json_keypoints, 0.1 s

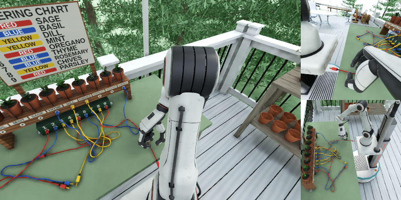R 304 -98 39, -42 11 -90, 24 97 0, 10, tips 24 44 154, 25 90 157, 9 62 105, -14 57 94, -30 55 84. Base. Head -33 44. Camera 10 111 721, 61 -39 -69, -54 -84 0
{"arm": {"points": [354.8, -111.0, 146.6, 300.6, -112.5, 38.6, 307.9, -83.4, 38.6], "thumb": [24.2, 44.5, 154.4], "index": [25.0, 89.8, 156.7], "middle": [8.6, 61.8, 105.2], "ring": [-13.9, 57.1, 93.6], "little": [-29.9, 55.4, 84.5]}, "base": [0.0, 0.0, 0.000], "head": [-0.571, 0.766]}

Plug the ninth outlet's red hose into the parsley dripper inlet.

{"arm": {"points": [342.0, -103.3, 138.6, 289.2, -106.9, 30.0, 295.1, -78.9, 30.0], "thumb": [24.2, 46.0, 153.9], "index": [25.0, 87.6, 156.2], "middle": [8.4, 62.1, 105.2], "ring": [-14.0, 57.1, 93.8], "little": [-29.5, 55.5, 84.4]}, "base": [0.2, 0.0, 0.000]}
